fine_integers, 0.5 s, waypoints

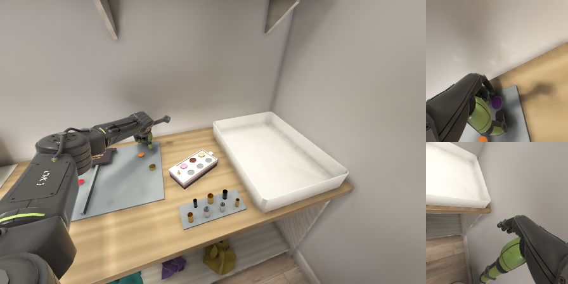R 379 -303 242, 0 0 -100, 100 0 0, 96, tips 15 -12 123, 21 106 124, 4 106 125, -13 107 122, -28 104 102. L 595 584 7, 0 1 -100, -57 -82 -1, 23, tips 16 -21 107, 17 -73 107, 6 -43 74, -10 -40 66, -21 -39 59. Base. Camera 101 34 545, 73 31 -61, 39 -92 0
37856,-30282,24232,22209,22198,16,9600,1495,-1204,12306,2111,10565,12424,395,10633,12532,-1254,10668,12163,-2815,10436,10223,59526,58375,703,-29909,9360,112,2261,1607,-2053,10662,1663,-7307,10725,616,-4322,7426,-963,-4034,6602,-2138,-3915,5922,0,0,0

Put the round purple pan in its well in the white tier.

37866,-30332,24215,22216,22203,20,9600,1492,-1200,12307,2113,10562,12425,393,10631,12533,-1256,10666,12164,-2816,10434,10224,59516,58362,170,-29913,9352,105,1864,1726,-2567,10629,1670,-6883,10799,618,-4325,7365,-965,-4039,6585,-2096,-3942,5836,-12,5,0
